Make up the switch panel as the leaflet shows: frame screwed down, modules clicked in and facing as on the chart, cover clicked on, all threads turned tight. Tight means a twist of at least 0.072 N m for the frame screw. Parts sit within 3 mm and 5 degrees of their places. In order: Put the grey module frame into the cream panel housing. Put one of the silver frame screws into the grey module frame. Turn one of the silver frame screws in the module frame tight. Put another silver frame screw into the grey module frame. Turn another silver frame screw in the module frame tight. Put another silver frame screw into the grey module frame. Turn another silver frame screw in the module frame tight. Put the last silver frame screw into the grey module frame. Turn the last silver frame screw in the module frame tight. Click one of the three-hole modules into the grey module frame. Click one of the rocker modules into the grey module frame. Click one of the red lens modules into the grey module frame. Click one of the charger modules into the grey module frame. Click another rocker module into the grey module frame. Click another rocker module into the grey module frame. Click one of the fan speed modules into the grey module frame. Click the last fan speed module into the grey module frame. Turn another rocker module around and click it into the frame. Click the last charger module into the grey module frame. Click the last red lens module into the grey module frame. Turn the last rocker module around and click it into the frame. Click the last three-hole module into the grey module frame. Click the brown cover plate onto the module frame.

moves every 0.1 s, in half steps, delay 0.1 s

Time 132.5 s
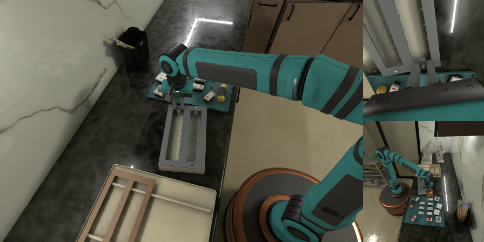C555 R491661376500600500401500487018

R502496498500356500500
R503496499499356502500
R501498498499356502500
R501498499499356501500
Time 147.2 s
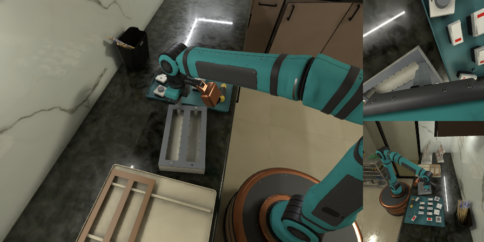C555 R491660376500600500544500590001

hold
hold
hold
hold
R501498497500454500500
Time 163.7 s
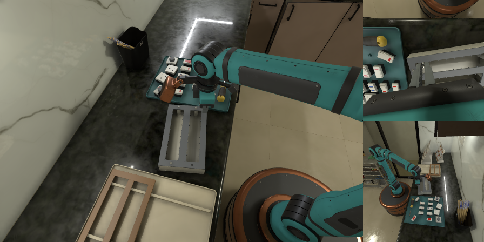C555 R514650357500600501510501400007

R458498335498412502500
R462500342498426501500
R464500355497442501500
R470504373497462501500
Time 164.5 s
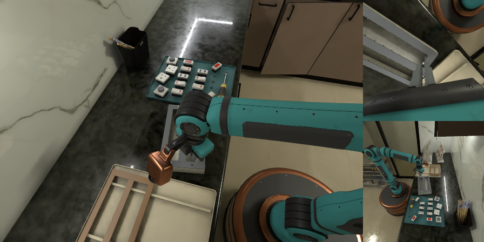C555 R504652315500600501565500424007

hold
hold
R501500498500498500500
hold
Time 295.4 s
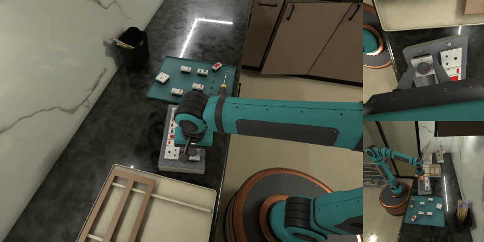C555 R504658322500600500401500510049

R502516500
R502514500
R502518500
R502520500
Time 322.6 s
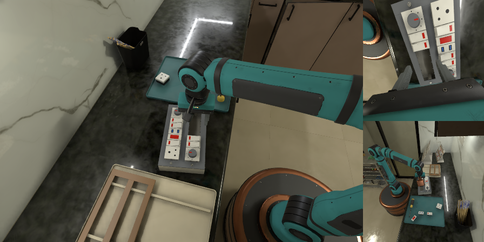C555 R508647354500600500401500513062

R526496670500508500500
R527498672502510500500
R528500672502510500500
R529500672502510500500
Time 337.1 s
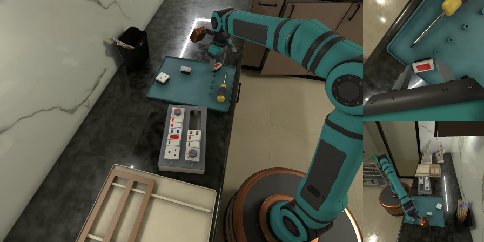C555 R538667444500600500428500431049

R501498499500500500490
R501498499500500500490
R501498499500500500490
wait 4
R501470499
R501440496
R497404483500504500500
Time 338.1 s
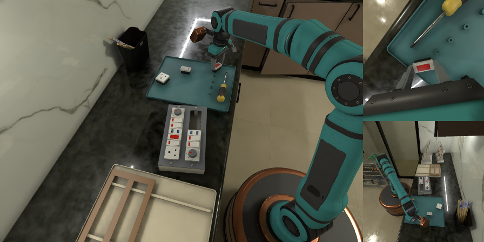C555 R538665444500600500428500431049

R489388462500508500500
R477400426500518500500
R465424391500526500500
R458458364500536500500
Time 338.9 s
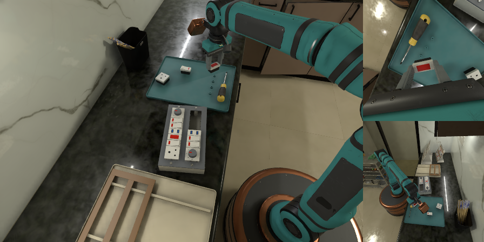C555 R528646414500600500411501454049

R452498345500548500500
R452498344500548500500
R452498345500546500500
R453496345500546502500
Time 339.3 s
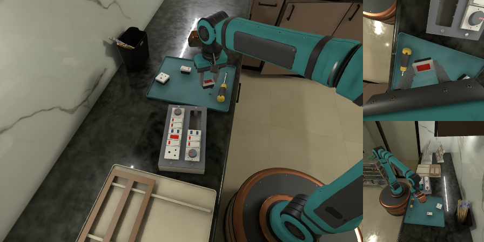C555 R519646389500600501402501480049

R453496348498544502500
R455498356498538502500
R460502368498528500500
R464506388498518500500
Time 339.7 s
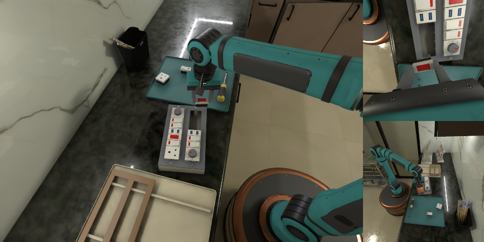C555 R512646365500600501400500504049

R471514407498510500500
R481522437
R489526463
R496520482
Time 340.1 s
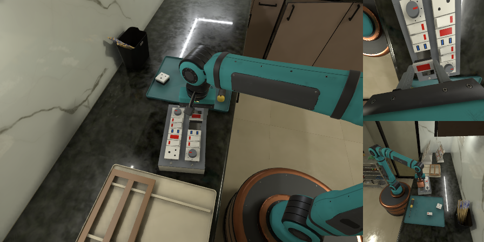C555 R507649351501600500400500510049

hold
hold
hold
hold
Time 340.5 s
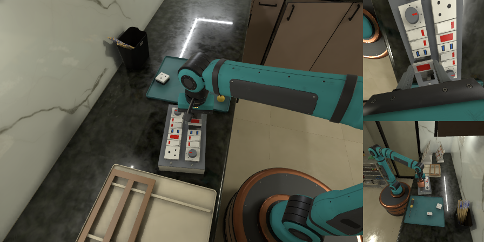C555 R507651350500600500400500510049

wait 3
R502500500
R502506500
R502510500
R502512498
R502512498
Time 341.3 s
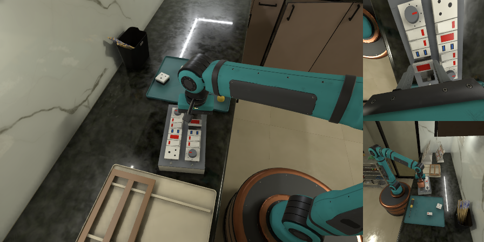C555 R507652350500600500400500510049

R502512498
R502512500
R502514500
R502514500
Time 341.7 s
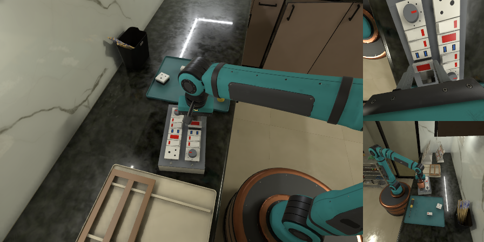C555 R507655350500600500400500510049

R502514498500502500500
R502512498
R502512498
R502512498
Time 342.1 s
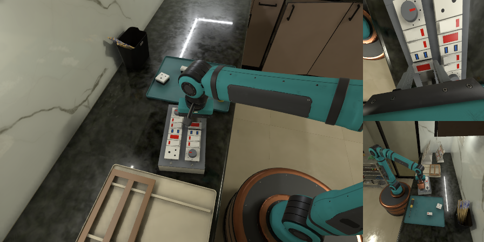C555 R507657350500600500401500511049

R502516498
R502518498
R502516500
R502516500
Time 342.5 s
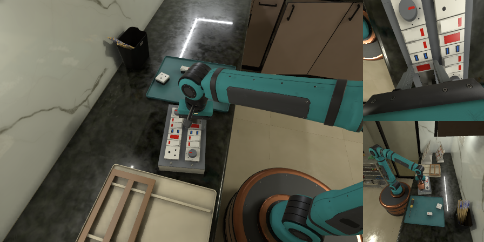C555 R507659350500600500401500511049

R502520500
R502524498
R502524498
R502522498
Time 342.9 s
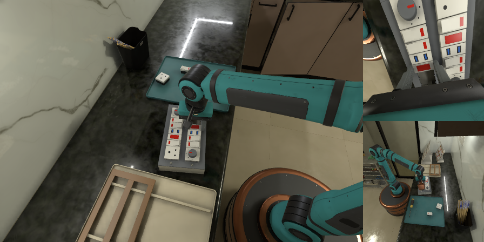C555 R507660350500600500401500511049

R502498500
R502498500500500500500
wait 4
R502498500500500500513
hold
hold
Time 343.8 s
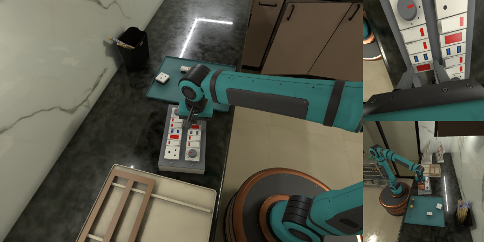C555 R507660350500600500401500511062

hold
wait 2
R502470498
R501442506
R498422534
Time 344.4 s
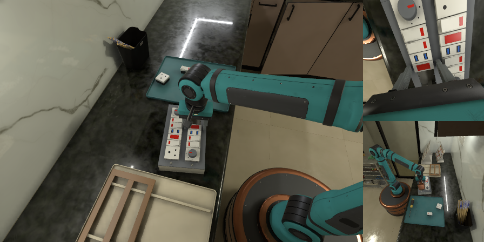C555 R507657350500600500401500511062

R494424573
R490446614500504500500
R489470640500506500500
R487486656500510500500
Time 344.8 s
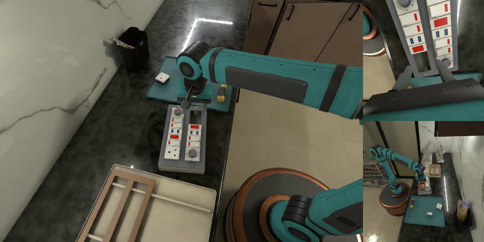C555 R505647365500600500401500512062

R490494660502510500500
R488498663502510500500
R488498662502510500500
R489500662502510500500
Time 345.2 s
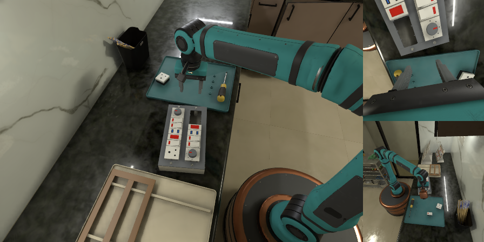C555 R503647391500600499402500518062

R489500663502510500500
R489500661502510500500
R489500660502510500500
R488504648
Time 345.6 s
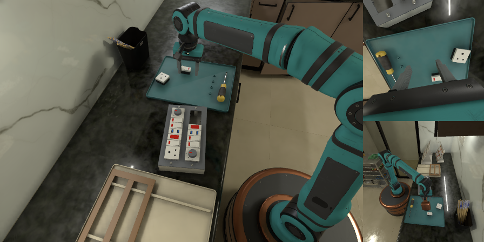C555 R501647417500600499403500523062

R489510634502506501500
R492524609
R494536582
R499542550500502500500
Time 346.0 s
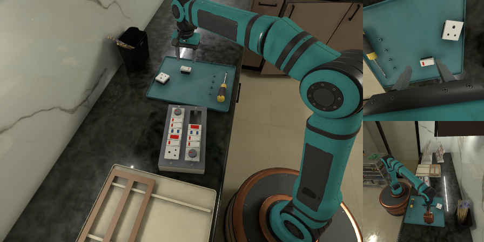C555 R499650437500600500403500526062

R498540525
R500526508
hold
R501502498
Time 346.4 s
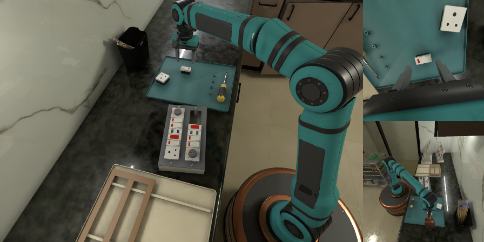C555 R499656441500600500404500526062

hold
hold
hold
hold
R501496498
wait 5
R503512497
R503526497
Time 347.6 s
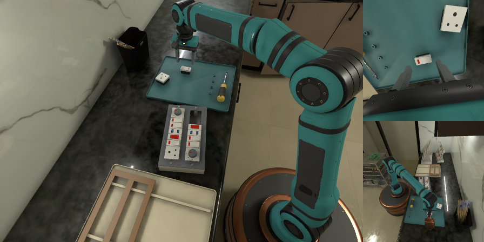C555 R499656440500600500404500526062

R503540497
R501546498
R501542498
R501534498
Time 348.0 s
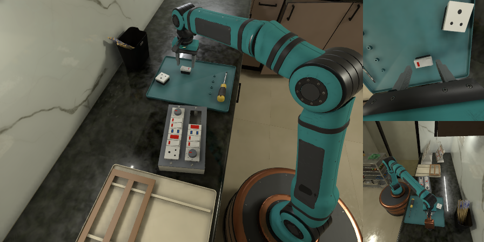C555 R499663440500600500404500526062

hold
hold
hold
R502498499502500499460
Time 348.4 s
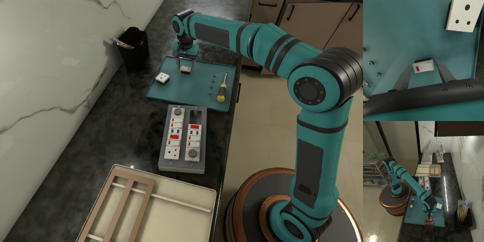C555 R499666440500600500404500526062

R502498499502500499460
R501498498500500500460
R501496498500500500490
R501496498500500500490
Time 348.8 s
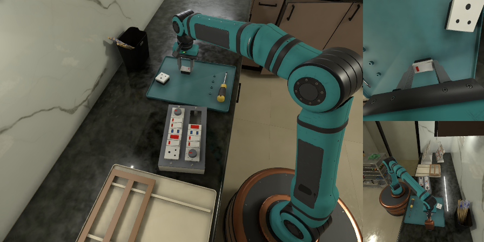C555 R499667440500600500404500526049

R501496498500500500490
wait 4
R502468499
R503436495501498502500
R504402482501484502500
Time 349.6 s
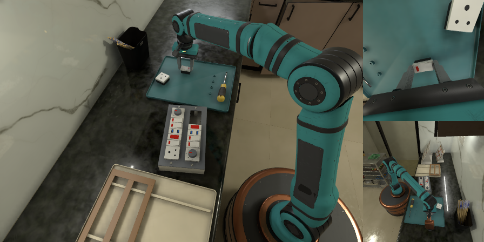C555 R499663440500600500403500526049

R505390464500466500500
R506404443500440500500
R508432427500420500500
R509458419500408500500
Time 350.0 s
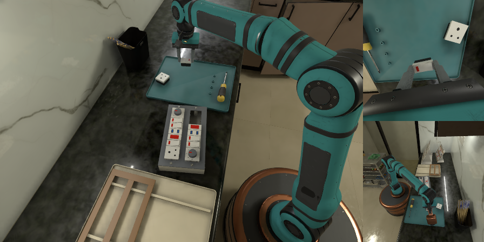C555 R499648433500600500400500499049

R511478418500402500500
R510490421500402500500
R510496422500400500500
R510496421500402500500
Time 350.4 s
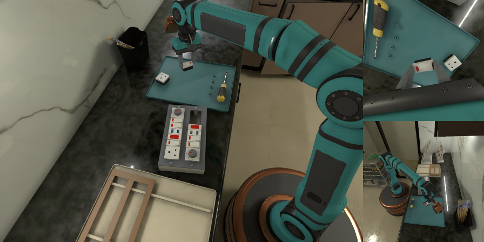C555 R501646420500600501416501446049

R510496421499402502500
R508496420497402500500
R509498420497400500500
R510498421498400501500
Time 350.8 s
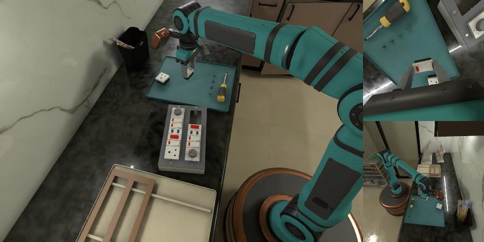C555 R502646408500600500457501410049

R511498420498400501500
R510496422500402500500
R510496422500402500500
R509496422500402500500
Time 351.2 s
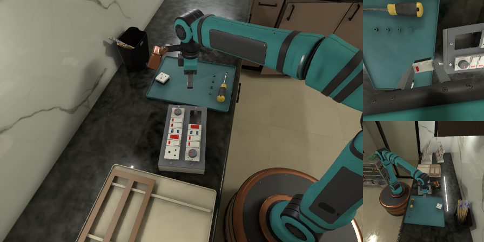C555 R503646395500600501512501401049

R510496421498400500500
R509496422498400499500
R508498421498400499500
R509496421498402499500
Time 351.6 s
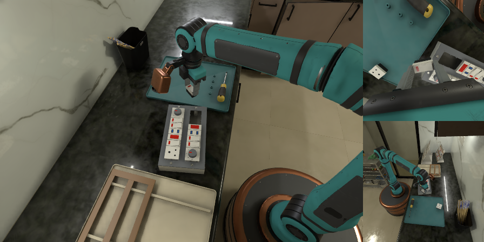C555 R505646382500600501564500423049

R511498418498402499500
R511498411500404500500
R511500403498410501500
R511506401498428501500
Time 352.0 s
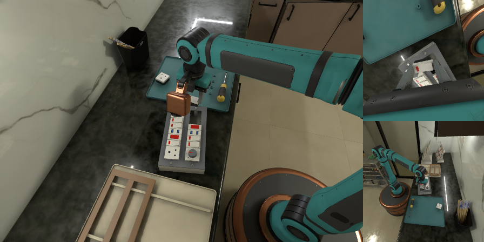C555 R506646369500600501595500468049

R511512409498450501500
R510522434500472498500
R506526459
R502522480
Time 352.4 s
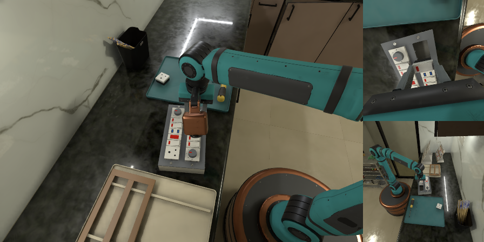C555 R507649357500600501599500490049

hold
hold
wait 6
R502500500
R502504500
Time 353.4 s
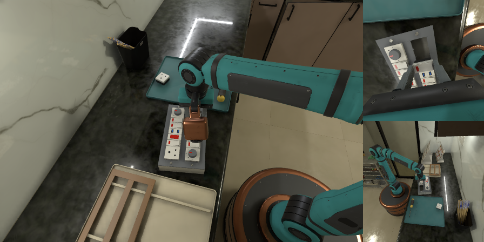C555 R507651356501600500599500490049

R502510500
R502512500
R502512500
R502512500
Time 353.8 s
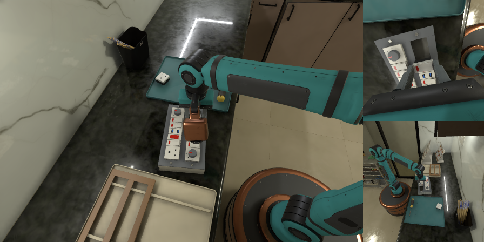C555 R507653356501600500599499490049

R502512500
R502514498
R502514498
R502514498
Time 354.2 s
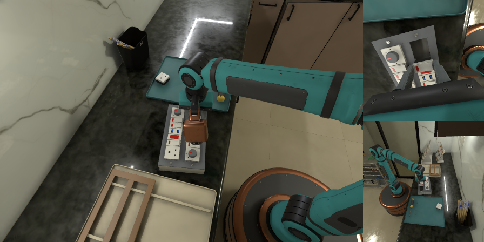C555 R507656356501600500599499490049

R502512498
R502512500
R502512500
R502514500
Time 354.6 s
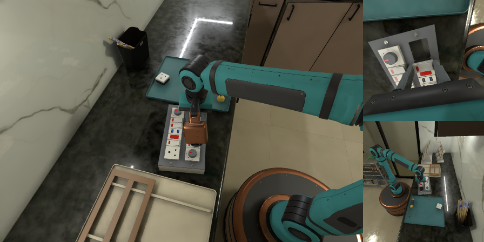C555 R507657356500600500599500490049

R502516498
R502516498
R502516498500500502500
R502520498
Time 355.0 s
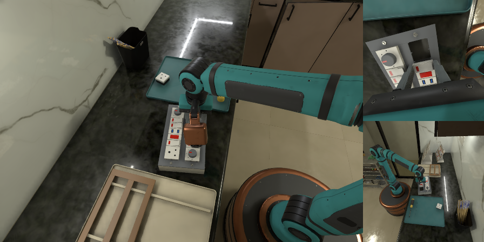C555 R507659356500600501599500490049

R502522500
R502522500
R502522500
R502498500
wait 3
